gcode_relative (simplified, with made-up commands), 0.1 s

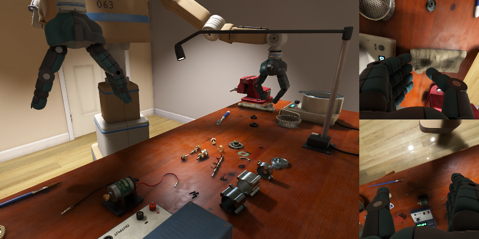R 662 -242 968, 0 0 -100, 0 100 0, 156, tips 0 -96 181, 43 93 184, 14 93 184, -14 93 184, -43 93 184. L 512 612 831, 2 1 -100, -86 -51 -2, 36, tips 0 32 180, 43 -29 183, 14 -29 183, -14 -29 183, -43 -29 183. Camera 1247 -300 1094, -83 46 -33, 48 87 0

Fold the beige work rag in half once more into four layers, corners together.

T2 G91 G1 X2.4 Y-1.6 Z1.4 A0.0 B0.0 C0.0 S35.9
